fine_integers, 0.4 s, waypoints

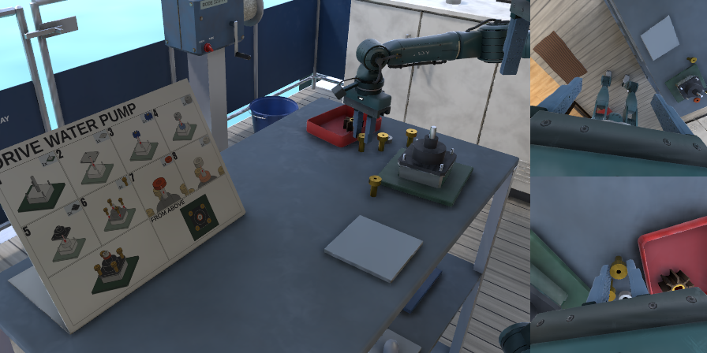R 509 -472 905, 0 -1 -100, 55 -84 1, 26. L 472 89 1267, 0 0 -100, 0 -100 0, 110. Base. Camera 860 672 1510, -8 -85 -53, -100 9 1
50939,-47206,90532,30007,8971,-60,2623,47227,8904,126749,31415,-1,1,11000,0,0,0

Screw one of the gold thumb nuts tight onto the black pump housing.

50844,-47095,93332,28687,12559,-42,20,47229,8907,126748,31415,0,0,11000,0,9,-2
